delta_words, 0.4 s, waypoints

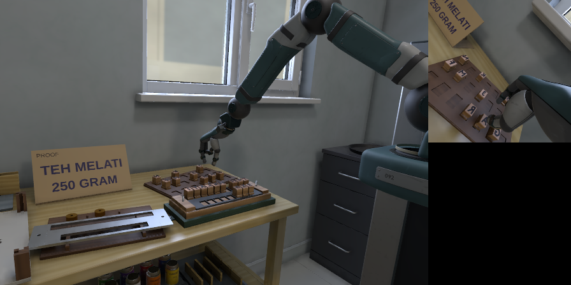R -4 274 1001, 2 100 3, -74 0 67, 17, tips 16 24 124, 15 70 125, 7 43 74. Base. Camera 365, 1 20 98, 100 -5 0

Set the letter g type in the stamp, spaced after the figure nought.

R left 1 tipaway 0t500499500i500499500m500500500 B451500500
